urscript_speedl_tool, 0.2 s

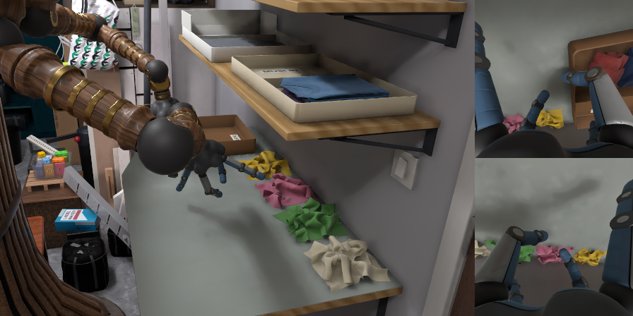R -36 656 1247, 38 89 24, 18 -33 93, 40, tips 0 -30 179, 143 0 160, 0 30 179, -145 0 158. L -230 650 1593, 17 98 4, -75 11 65, 42, tips 0 33 178, 145 0 158, 0 -28 178, -144 0 158. Camera 1552, 1 41 91, 100 -3 0

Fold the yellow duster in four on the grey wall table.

speedl(in_tool([0.000, 0.000, 0.000, 0.00, 0.00, 0.00]), a=5) # right
rq_move(203) # right
set_thumb([0.000, 0.000, 0.000]) # right
set_index([0.000, 0.000, 0.000]) # right
set_middle([0.000, 0.000, 0.000]) # right
set_ring([0.000, 0.000, 0.000]) # right
speedl(in_tool([-0.001, -0.002, 0.000, 0.00, 0.00, 0.00]), a=5) # left
rq_move(249) # left
set_thumb([0.000, -0.021, -0.014]) # left
set_index([-0.023, 0.000, 0.018]) # left
set_middle([0.000, 0.030, -0.018]) # left
set_ring([0.011, 0.000, 0.012]) # left
